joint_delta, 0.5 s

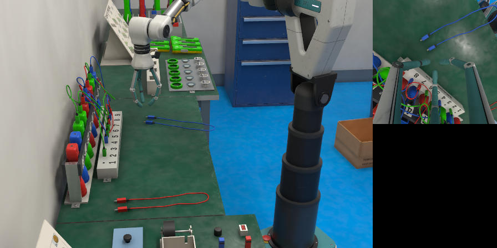R joints 64 82 -83 120 76 -75 -45, 428 -439 109, 0 0 -100, 9 100 0, 29, tips 0 -21 199, 18 10 199, -19 11 199. Torso joints 447. Base. Camera 1041 1111 863, -41 -79 -45, -89 46 0

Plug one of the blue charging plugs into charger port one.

R448536486493475566745500t500500500i500500500m500500500 B500500500
